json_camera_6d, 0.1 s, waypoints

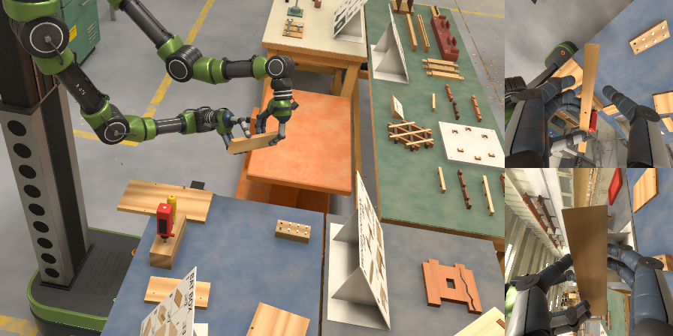R -25 -83 1646, 60 61 -52, -31 77 55, 43, tips 0 -30 145, 12 30 146, -12 30 147. L 47 -107 1685, -36 71 60, 57 68 -47, 40, tips 0 29 146, 12 -28 147, -12 -28 147. Base. Camera 2108, 9 -76 -64
{"right": {"position": [-0.025, -0.083, 1.646], "rotation": [-0.739, 0.172, -0.651, -0.308, 0.773, 0.554], "gripper": 0.043, "thumb": [0.000, -0.030, 0.145], "index": [0.012, 0.030, 0.146], "middle": [-0.012, 0.030, 0.147]}, "left": {"position": [0.047, -0.107, 1.685], "rotation": [0.742, -0.171, 0.649, 0.566, 0.678, -0.468], "gripper": 0.040, "thumb": [0.000, 0.029, 0.146], "index": [0.012, -0.028, 0.147], "middle": [-0.012, -0.028, 0.147]}, "base": [0.000, 0.000, 0.000]}

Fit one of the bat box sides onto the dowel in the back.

{"right": {"position": [-0.025, -0.084, 1.646], "rotation": [-0.740, 0.173, -0.650, -0.305, 0.775, 0.553], "gripper": 0.029, "thumb": [0.000, 0.003, 0.133], "index": [0.012, 0.000, 0.135], "middle": [-0.012, -0.001, 0.135]}, "left": {"position": [0.047, -0.105, 1.686], "rotation": [0.741, -0.171, 0.649, 0.567, 0.678, -0.468], "gripper": 0.040, "thumb": [0.000, 0.029, 0.146], "index": [0.012, -0.028, 0.147], "middle": [-0.012, -0.028, 0.147]}, "base": [0.000, 0.000, -0.001]}
